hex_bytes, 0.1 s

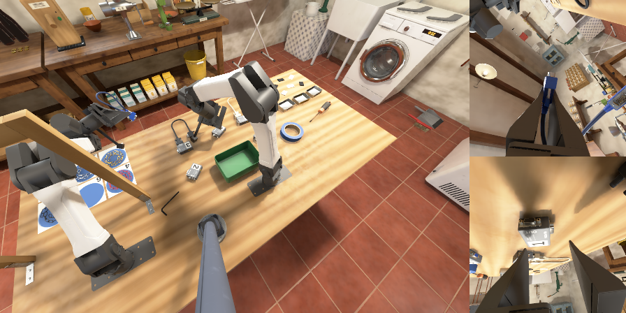R -102 582 534, 27 82 50, -90 4 42, 66. L -472 490 520, 71 -12 70, -53 56 64, 14. Camera 630, 0 85 52, 100 0 0

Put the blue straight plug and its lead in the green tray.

7FB89376877D79A7631EC8448027EF7F58077D6E0B
